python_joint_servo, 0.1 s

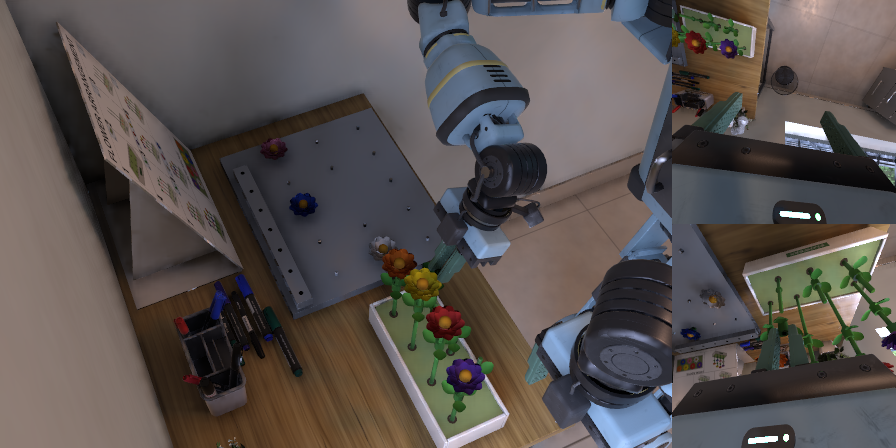R joints 93 37 -103 122 53 -78 91, 422 -133 201, 39 0 -92, 1 100 0, 13. L joints 119 35 -90 83 -75 103 -130, 501 208 466, 0 0 -100, 0 100 0, 110. Torso joints 508. Base. Camera 812 362 1178, -24 -53 -81, -91 41 -1
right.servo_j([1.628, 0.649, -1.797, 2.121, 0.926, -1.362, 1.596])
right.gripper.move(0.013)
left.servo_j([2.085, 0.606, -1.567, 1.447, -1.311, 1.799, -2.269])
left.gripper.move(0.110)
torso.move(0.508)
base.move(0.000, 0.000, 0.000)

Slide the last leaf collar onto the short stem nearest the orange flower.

right.servo_j([1.585, 0.646, -1.816, 2.101, 0.872, -1.339, 1.602])
right.gripper.move(0.000)
